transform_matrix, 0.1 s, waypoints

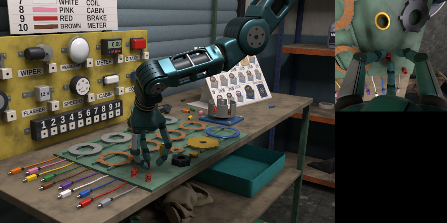R 372 351 33, -7 -4 -100, -86 50 4, 29, tips 0 -22 152, 20 11 152, -20 12 153. Base. Camera -205 1055 414, 57 -78 -26, -80 -60 1
matrix: -0.501 -0.863 -0.072 0.372 -0.863 0.504 -0.043 0.351 0.074 0.040 -0.996 0.033; gripper: 0.029; thumb: 0.000 -0.022 0.152; index: 0.020 0.011 0.152; middle: -0.020 0.012 0.153
base: 0.000 0.000 0.000

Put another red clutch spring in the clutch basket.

matrix: -0.500 -0.862 -0.078 0.372 -0.863 0.504 -0.041 0.350 0.074 0.047 -0.996 0.033; gripper: 0.026; thumb: 0.000 -0.017 0.153; index: 0.023 0.013 0.152; middle: -0.017 0.009 0.154
